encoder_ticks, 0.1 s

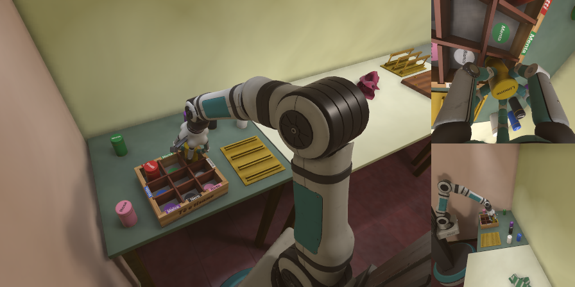R joints 11 13 113 0 34 36, 602 -108 119, 33 -7 -94, 63 -73 27, 46, tips 0 -31 146, 28 -9 146, 18 26 146, -18 24 146, -30 -10 146. Torso joints 520. Base. Camera 87 282 786, 49 -50 -71, -70 -71 1
2177,2194,3335,2047,2438,2459,46,0,-31,146,28,-9,146,18,26,146,-18,24,146,-30,-10,146,520,0,0,2048

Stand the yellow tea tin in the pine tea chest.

2177,2206,3344,2047,2415,2458,31,0,-17,141,11,-3,138,9,12,140,-7,9,138,-11,-6,138,520,0,0,2048
